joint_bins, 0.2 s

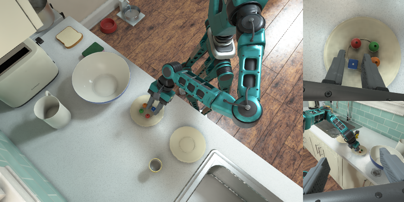R joints 58 39 -9 121 -63 80 -26, 342 -99 393, 3 96 -28, 96 4 26, 94. L joints 70 78 -88 126 -136 83 100, 406 389 32, 37 38 -85, 71 -70 0, 32. Torso joints 242. Camera 444 724 905, -4 -39 -92, -100 8 0

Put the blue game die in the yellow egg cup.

128 128 128 128 128 128 128 255 128 127 128 128 129 129 128 27 128
